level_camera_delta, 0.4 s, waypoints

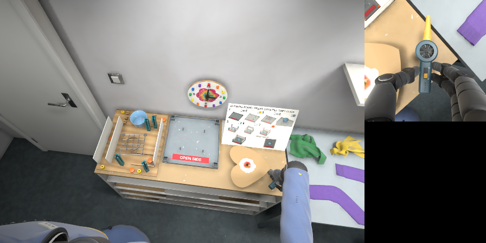R 544 1232 351, 18 97 15, 60 1 -80, 23, tips 0 -23 176, 15 23 178, -15 23 178. Base. Camera 1312, 0 85 53, 100 0 0

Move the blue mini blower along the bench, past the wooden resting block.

R508539500500499498485t500530485i500474490m500475490
